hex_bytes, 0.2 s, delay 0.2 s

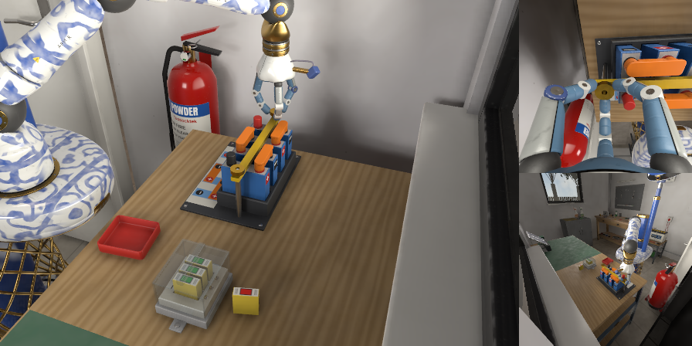R 38 551 973, 1 100 1, -80 1 -60, 27, tips 0 -23 146, 19 10 146, -18 9 146. Base. Camera 692, 0 61 80, 100 0 0

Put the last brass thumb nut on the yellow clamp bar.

7FE7FD7E58057FC2A8C2880080080081380E8017F080C800800800800
